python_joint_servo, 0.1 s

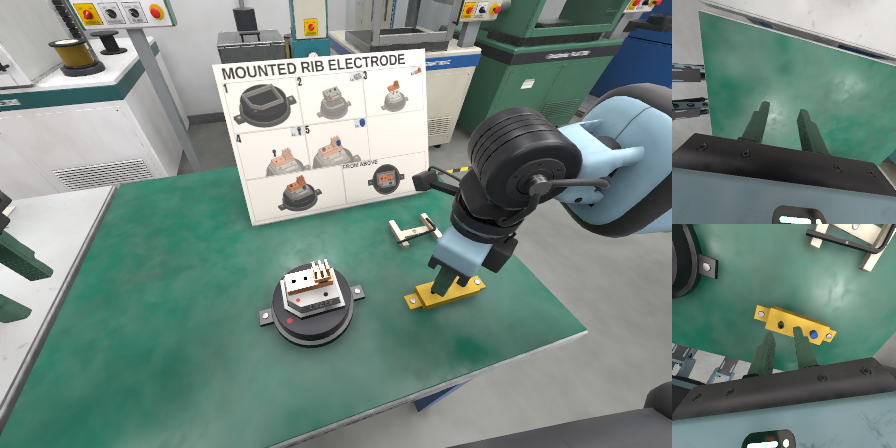R joints 131 53 -92 130 -82 90 -143, 394 -206 60, 0 0 -100, 64 -77 0, 27. L joints 148 66 -95 124 110 -100 -23, 400 298 151, 0 -1 -100, 99 14 0, 40. Torso joints 343. Base. Head -8 46. Camera 215 -12 395, 69 -10 -72, -15 -99 0
right.servo_j([2.282, 0.924, -1.604, 2.270, -1.434, 1.579, -2.495])
right.gripper.move(0.027)
left.servo_j([2.582, 1.153, -1.653, 2.164, 1.923, -1.737, -0.400])
left.gripper.move(0.040)
torso.move(0.343)
base.move(0.000, 0.000, 0.000)
head.move(-0.148, 0.805)

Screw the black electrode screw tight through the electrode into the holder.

right.servo_j([2.269, 0.913, -1.611, 2.265, -1.451, 1.570, -2.490])
left.servo_j([2.581, 1.151, -1.653, 2.163, 1.923, -1.737, -0.399])
